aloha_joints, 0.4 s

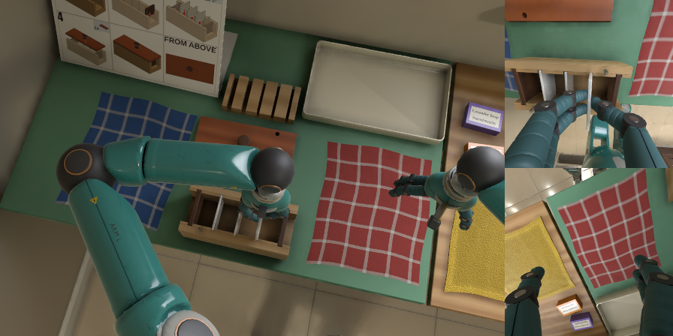R joints 105 34 -82 80 97 -83 -23, 507 -12 166, 0 0 -100, 0 100 0, 126, tips 0 -75 146, 12 74 147, -12 74 147. L joints 59 79 -44 131 -89 95 -8, 328 271 136, -10 2 -100, 29 -95 -4, 0, tips 0 9 145, 12 -8 146, -12 -7 147. Torso joints 464. Base. Camera 129 166 1121, 26 17 -95, 51 -86 -1
[1.026, 1.381, -0.772, 2.286, -1.552, 1.651, -0.139, 0.00, 0.000, 0.009, 0.145, 0.012, -0.008, 0.146, -0.012, -0.007, 0.147, 1.833, 0.600, -1.432, 1.404, 1.701, -1.457, -0.393, 1.00, 0.000, -0.075, 0.146, 0.012, 0.074, 0.147, -0.012, 0.074, 0.147, 0.464, 0.000, 0.000, 0.000]

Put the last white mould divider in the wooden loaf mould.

[1.008, 1.386, -0.779, 2.337, -1.622, 1.629, -0.099, 0.00, 0.000, -0.006, 0.138, 0.012, 0.003, 0.141, -0.012, 0.004, 0.141, 1.833, 0.599, -1.433, 1.403, 1.701, -1.457, -0.393, 1.00, 0.000, -0.075, 0.146, 0.012, 0.074, 0.147, -0.012, 0.074, 0.147, 0.464, 0.000, 0.000, 0.000]
